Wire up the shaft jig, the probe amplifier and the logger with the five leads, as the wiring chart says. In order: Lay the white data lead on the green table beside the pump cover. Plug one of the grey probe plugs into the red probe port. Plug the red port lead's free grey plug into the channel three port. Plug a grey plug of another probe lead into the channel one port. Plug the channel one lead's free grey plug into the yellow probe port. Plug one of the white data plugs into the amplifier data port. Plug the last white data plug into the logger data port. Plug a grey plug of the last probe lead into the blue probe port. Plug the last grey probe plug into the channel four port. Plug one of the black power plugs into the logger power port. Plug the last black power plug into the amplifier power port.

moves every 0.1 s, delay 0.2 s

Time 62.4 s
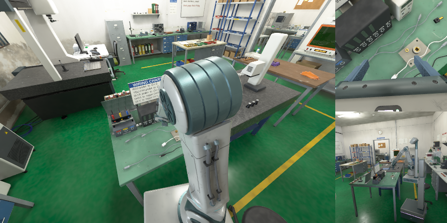C542 R498633382501582557599508488110e511523291 E490542

R490472503505482498500
R491473503504483499500
R492476502504485499500
R492477502504485498500
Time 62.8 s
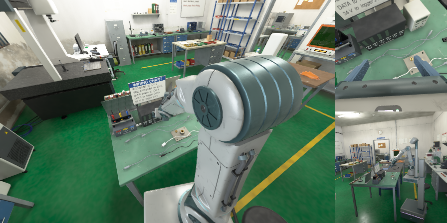C542 R493622384487578561599505514110e523520285 E490542

R491477502504485498500
R491477502504484498500
R493480501504487499500
R494485501503490500500
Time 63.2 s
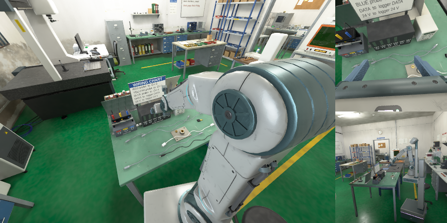C542 R490612384476575562594502534110e529519281 E490542

R496492500
hold
hold
hold
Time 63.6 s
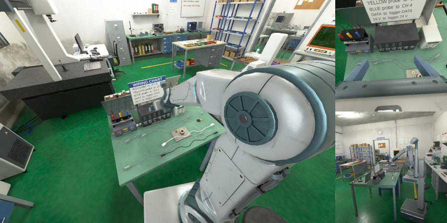C542 R488607384469573561589501545110e532519278 E490542

hold
hold
R501501500500500499500
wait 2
R500500500
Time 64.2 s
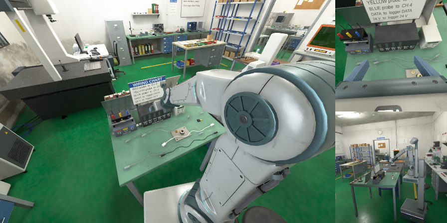C542 R488607384469573561589500545110e532519279 E490542

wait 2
R498504501499497500460
R496508501499493499460
R493513502499489497460
R491517502500486496460
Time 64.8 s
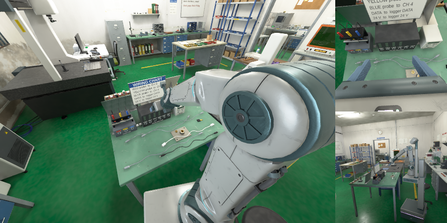C542 R488608385469573560589500546101e531519279 E490542

R488520502500483496466e473504517
R487522503499482496500
R485523503499480496500
R487525503499480496500
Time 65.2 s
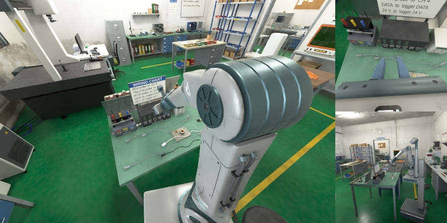C542 R484615385460576552577497564027e524520285 E490542

R487525502499480496500
R487524502499480496500
R487524501499480496500
R487525502499480496500
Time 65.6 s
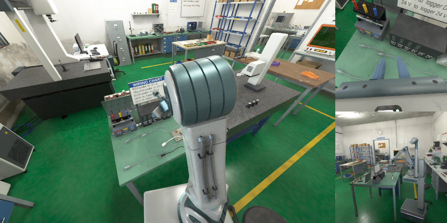C542 R478625386452579538556494583027e512523294 E490542

R488525502499480496500
R488524502499480496500e477518526
R488524501499480496500
R487524501499480496500
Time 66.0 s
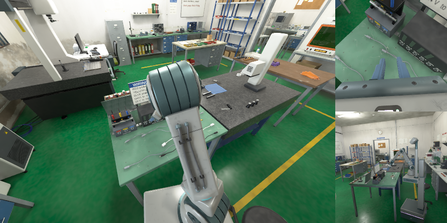C542 R473635387448582523530492595027e503529306 E490542

R488524501499481496500
R489524502499481496500
R488524502499480496500
R489524502499480496500
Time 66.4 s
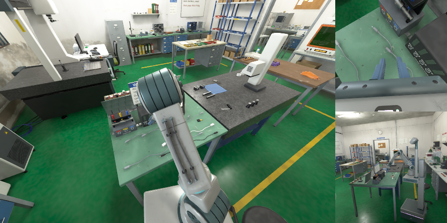C542 R468644388448585508503493600027e495537316 E490542

R489524502499481496500
R490524502499481495500
R489524502499480495500e483526518
R489524502499480496500e483526517
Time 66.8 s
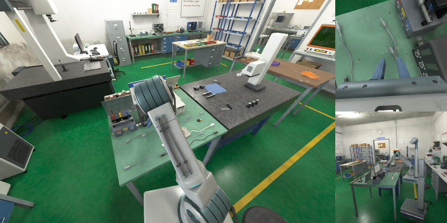C542 R463654389453588493475495597027e490546325 E490542

R490523502499481496500e485526515
R491521502499483496500
R493517502499486497500
R495512501499490498500
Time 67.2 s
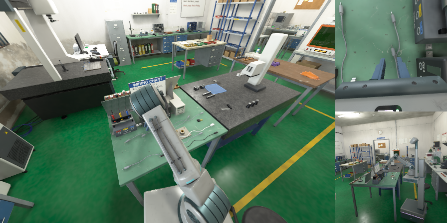C542 R459664390463591480450498586027e484556332 E490542

R498506501500495499500
hold
R499500500
hold
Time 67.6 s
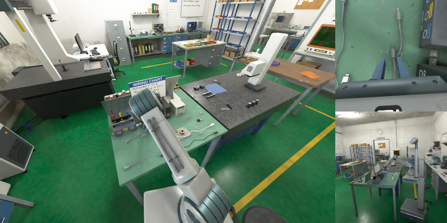C542 R457668390468591475440501580027e481562335 E490542

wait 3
R500499500
hold
R500499500
hold
hold
R494506496500499500492
R486514492
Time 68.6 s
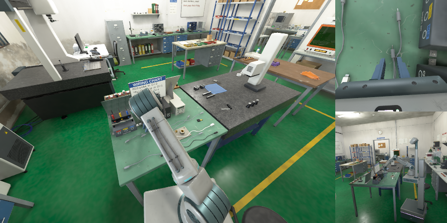C542 R457668390468591475440500580027e481562335 E490542

R479522487
R479525487
R485526490e488514501
R492523495e491514503
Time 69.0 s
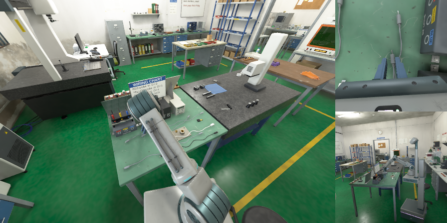C542 R452672387468591475439500579019e479564335 E490542

R497516499e495510503
R500508500e499505503
R504503503e501503503
R508501506e503502504
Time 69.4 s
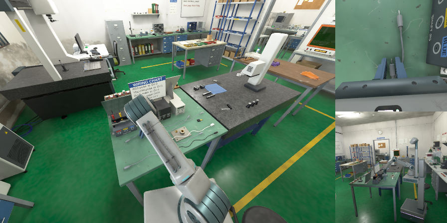C542 R448682385468591475439501579019e475569335 E490542

R511500509e505502506
R513500509e506502506
R508501505e503502504
R503503502
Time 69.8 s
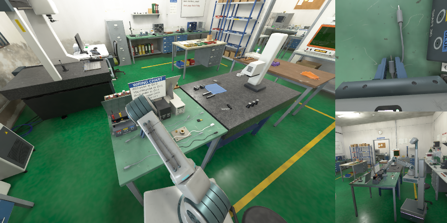C542 R450682387468591475439500579019e476570337 E490542

hold
hold
R501503500500500500481
hold
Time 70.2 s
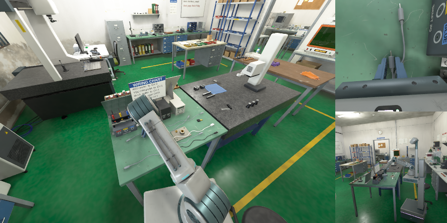C542 R452682388467591475439500579019e477571338 E490542

hold
hold
R500501500
R500494499500502499500
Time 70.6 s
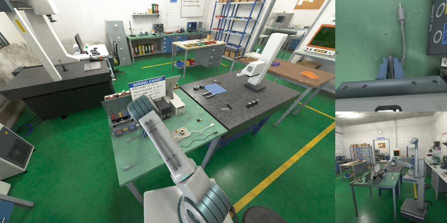C542 R452682388467591475439500579012e477571338 E490542

R499485497500504500500
R496476491500509500500
R494474484500514500500
R490477479500518500500e497471472
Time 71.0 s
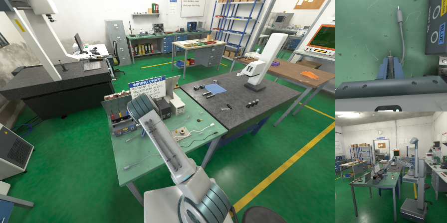C542 R452679387466591476442500582012e477568337 E490542

R488483477500519500500
R486490476500520500500
R486494476500520500500
R485496474500520500500
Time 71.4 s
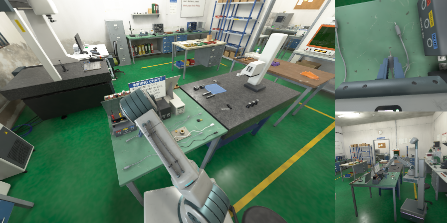C542 R449671380462591484461500592012e477557327 E490542

R484497474500520500500
R484498474500520500500e494487472
R484498475500520500500
R485498478500520500500
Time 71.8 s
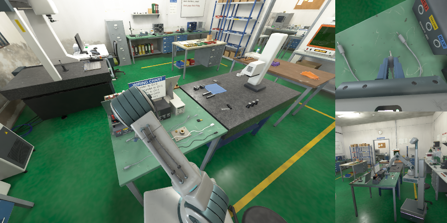C542 R443669370459591495488500599012e476550317 E490542

R485498482500520500500
R486498487500520500500
R486498491500520500500
R486498497500520500500
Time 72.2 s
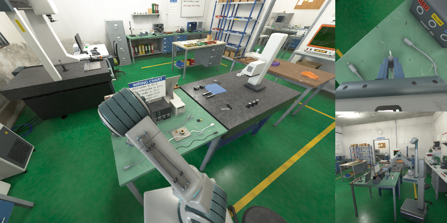C542 R436669360460591507520501598012e474545307 E490542

R487498504500520500500
R487498511500520500500
R487499516500519500500
R487500518501520500500
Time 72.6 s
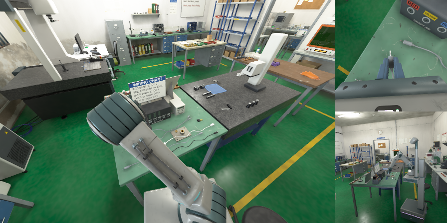C542 R430668360464591518546501589012e472545300 E490542

R487501519501520500500e478517486
R484503518500520501500e473523484
R480506519500519501500e470529484
R476510519500519500500e468535485
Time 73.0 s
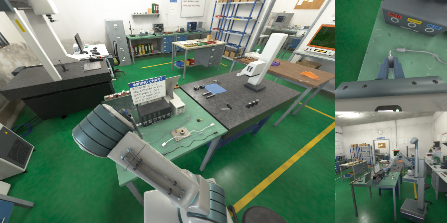C542 R425668367470592527569501573012e465550296 E490542

R475513516501518500500e469538486
R478512513501515500500e475535488
R483509510501511501500e482529491
R491505506500507501500e490517496
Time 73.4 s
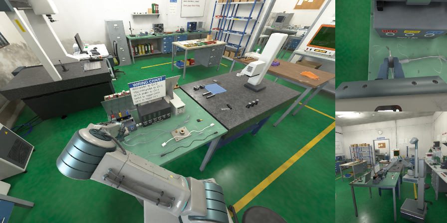C542 R417672373477592533583501555012e452563290 E490542

hold
hold
hold
hold
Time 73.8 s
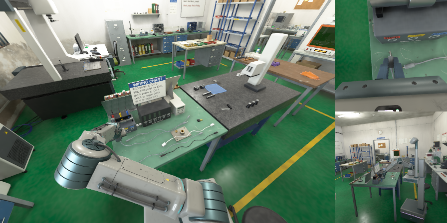C542 R413675376481591536589501546012e447571287 E490542

R499500506
R499500512
R498500514
R498500512
R497500510
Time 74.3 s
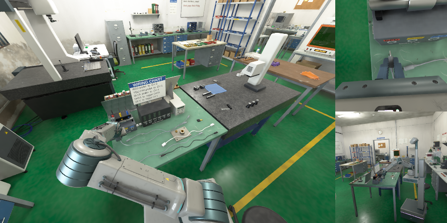C542 R412674378481591536589501546012e447572289 E490542

R496500510
R495500510
R495500510
R494500512500500501500
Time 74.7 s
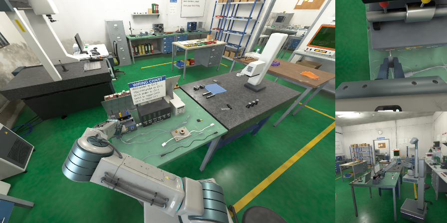C542 R411675383481591536589501546012e447574292 E490542

R493500513
R494500512503500502500
R494501510505500502500
hold
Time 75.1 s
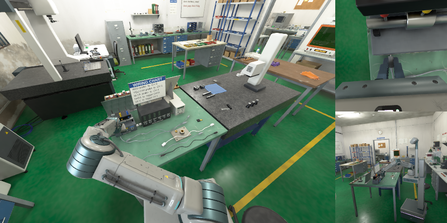C542 R409674386481592534589502546012e446576296 E490542

R496500508503500502500
hold
hold
R499500503501500501500
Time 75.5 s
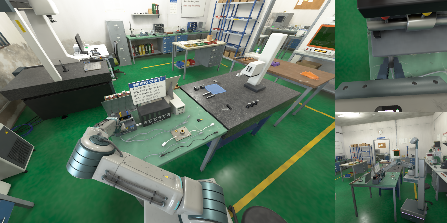C542 R409675387481591536589501545012e446577295 E490542

R501500498500500500500
R502500497e499499496
R502500497499500500500
hold
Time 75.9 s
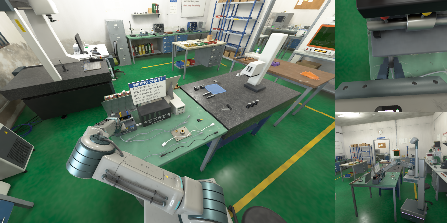C542 R410675386480591536589501545012e447576294 E490542

hold
R502500498500500499511
hold
hold
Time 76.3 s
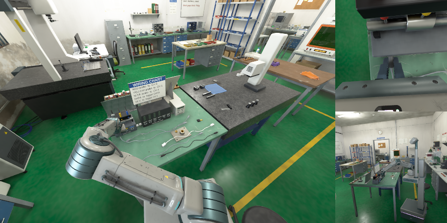C542 R410675385480591536589502546012e446576294 E490542

hold
R501498500500501500500
R503488497500503500500
R507478493500507500500
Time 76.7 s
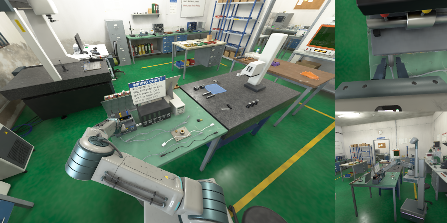C542 R410675385481591536589501546023e446576293 E490542

R513475490500512500500
R519480489500517500500
R524485489500520500500
R528489490501521500504e496503474
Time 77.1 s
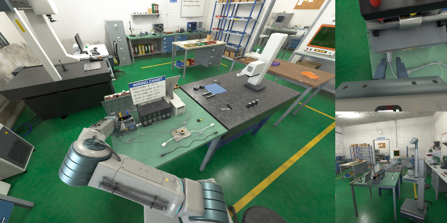C542 R413668383484591537593501537023e446573288 E490542

R533492494501521500500e496505478
R538494499501520499500e497505486
R547496508500520499500e499502498
R554498515500519500500e500502509
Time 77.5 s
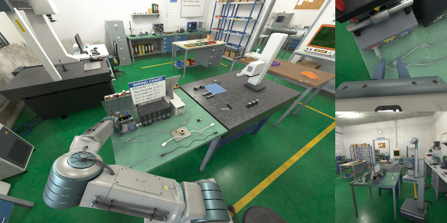C542 R424663379495591541600501510027e445572278 E490542

R559500522500518500500e500502518
R558502524500517499500
R558503525500516499500
R557503525500516500500
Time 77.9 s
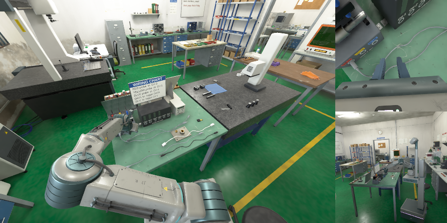C542 R444662384506591540599501483027e445573280 E490542

R557502525501516500500e503507531
R557502524501517499500e503510531
R556503524500516499500e504511533
R557503524500516500500e507510536
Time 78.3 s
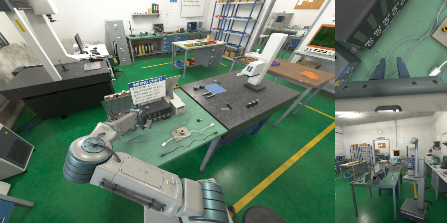C542 R467663394515591538592501461027e447574292 E490542

R557503524500516500500
R556503524501516500500
R556502524501516499500
R557502524500516499500e515516540
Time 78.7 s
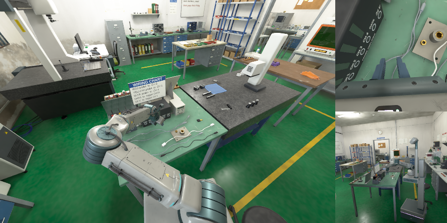C542 R487665402523591534583500444027e449578307 E490542

R557502523500516500500e517518540
R556503523500516500500
R554503522501516500500
R550502521501515499500
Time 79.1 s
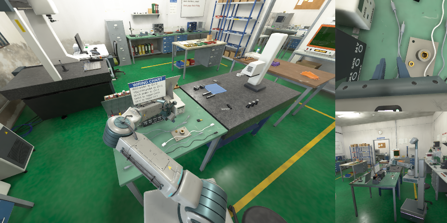C542 R512665413532591527566500425027e456584323 E490542

R540502517500512500500
R528501512500508500500e516512521
R515501506
hold
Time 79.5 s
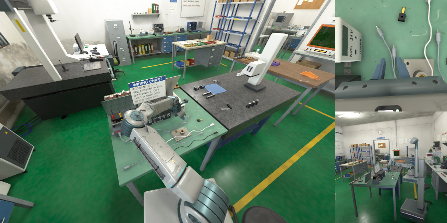C542 R530666421537590521550500414027e466590338 E490542

hold
hold
hold
R508507502500500500493
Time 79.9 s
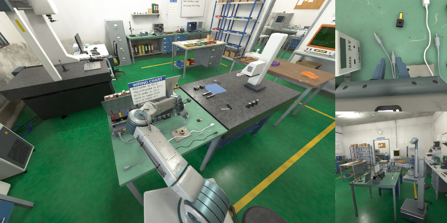C542 R536667423538591519546500411027e468592340 E490542

R516515505
R525525508
R526528509
R520528506
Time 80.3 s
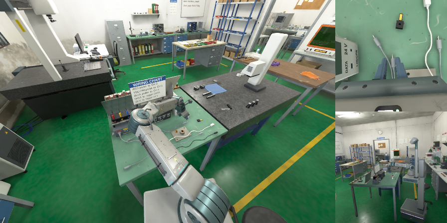C542 R539670424538591519546500411020e470593343 E490542

R511524504
R503516501e502512504
R500509500
R497504498
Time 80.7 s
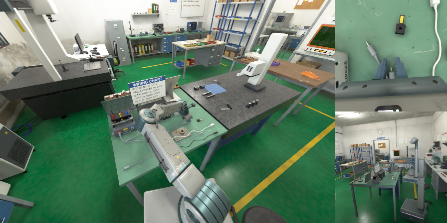C542 R547681427538590520546500411020e475598349 E490542

R494500497
R492499496
R491499495
R490500495
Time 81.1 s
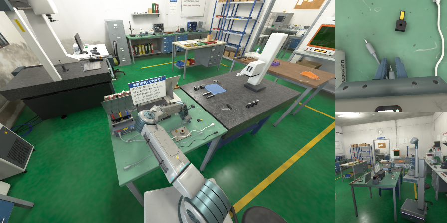C542 R545683426538590520546500411020e474600348 E490542

R488500494
R487500493
R487500493
R488500494
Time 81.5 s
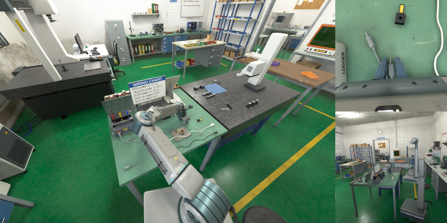C542 R541682424538590520546500411020e471599346 E490542

R489500494
R494501496
R498503499
hold
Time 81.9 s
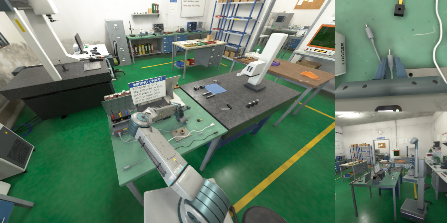C542 R536682421538590520546500411020e468598343 E490542

R501501501
hold
hold
R501501501500500500481
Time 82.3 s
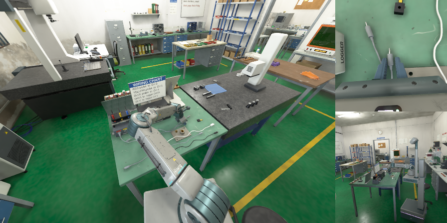C542 R536683421538590520546500411019e468599343 E490542

hold
hold
hold
R500495500
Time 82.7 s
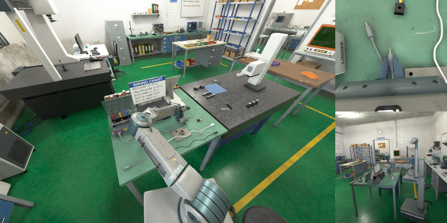C542 R536683421538591519546500411012e468598343 E490542

R499486499500499500500e497494496
R494474496500495500500
R486465491500489500500
R481465488500485500500
R478476486500482500500
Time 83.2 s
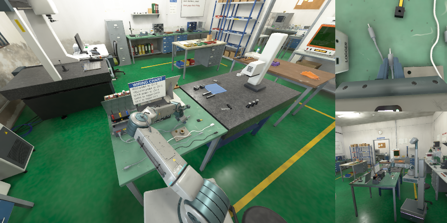C542 R535678421537591520548500412012e467596341 E490542

R476487486500481500500e493469476
R473491486500480500500e495471477
R471492485500480500500
R471494485500481500500
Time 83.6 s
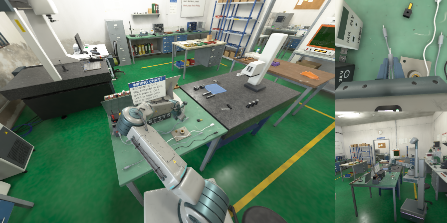C542 R527668415531590529568501426012e464581331 E490542

R472496485500481500500
R473497487500480500500
R475498489500480500500e511474488
R477500492499480500500
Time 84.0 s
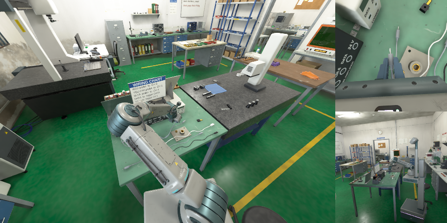C542 R515665409522590537585501448012e464568323 E490542

R478502493499481500500
R479502495500481501500
R481503495500480501500
R481504496500480500500e517486504
